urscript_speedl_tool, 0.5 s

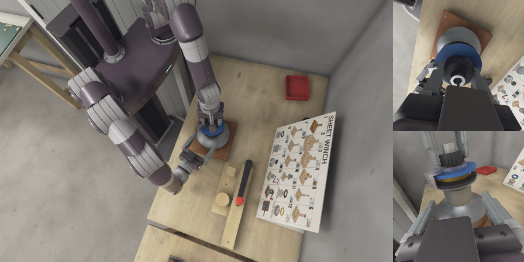R -63 912 318, 56 7 82, 83 -1 -56, 94. L -27 832 376, 0 100 1, 100 0 -10, 55. Base. Camera 1033, -10 92 37, 99 11 0

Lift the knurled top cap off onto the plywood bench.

speedl(in_tool([0.000, 0.000, 0.000, 0.00, 0.00, 0.00]), a=5) # right
rq_move(0) # right
speedl(in_tool([-0.001, 0.000, 0.000, 0.00, 0.00, -0.40]), a=5) # left
rq_move(71) # left
set_base([0.000, 0.000, 0.000])
